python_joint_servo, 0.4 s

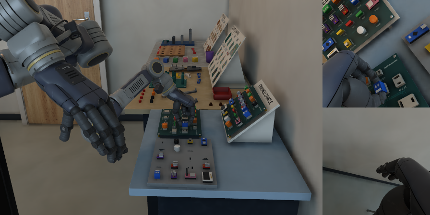R joints -46 100 53 126 -87 -97 -61, 368 -292 1098, 0 0 -100, 94 -34 0, 96, tips 15 -12 123, 21 106 124, 4 106 125, -13 107 122, -28 104 102. L joints -19 35 64 99 -5 -86 -47, 499 360 834, 3 1 -100, -100 -5 -3, 6, tips 15 -32 123, 16 -60 125, 7 -45 63, -10 -43 56, -22 -42 51. Torso joints 542. Base. Camera 546 -759 1355, -11 92 -38, 99 11 -3
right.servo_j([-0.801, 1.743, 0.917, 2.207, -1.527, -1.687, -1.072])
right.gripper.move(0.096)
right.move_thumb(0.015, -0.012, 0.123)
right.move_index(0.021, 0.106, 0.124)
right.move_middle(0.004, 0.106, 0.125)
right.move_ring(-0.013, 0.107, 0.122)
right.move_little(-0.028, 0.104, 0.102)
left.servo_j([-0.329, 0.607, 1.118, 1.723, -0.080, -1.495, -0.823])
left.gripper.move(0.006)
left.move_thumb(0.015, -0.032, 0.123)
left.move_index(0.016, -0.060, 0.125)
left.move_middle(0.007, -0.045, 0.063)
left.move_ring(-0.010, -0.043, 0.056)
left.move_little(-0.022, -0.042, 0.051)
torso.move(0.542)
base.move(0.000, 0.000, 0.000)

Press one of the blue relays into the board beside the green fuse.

right.servo_j([-0.801, 1.746, 0.912, 2.209, -1.532, -1.690, -1.074])
left.servo_j([-0.320, 0.615, 1.109, 1.723, -0.089, -1.514, -0.824])
left.gripper.move(0.010)
left.move_thumb(0.016, -0.028, 0.123)
left.move_index(0.016, -0.063, 0.125)
left.move_ring(-0.011, -0.043, 0.055)
left.move_little(-0.021, -0.041, 0.052)
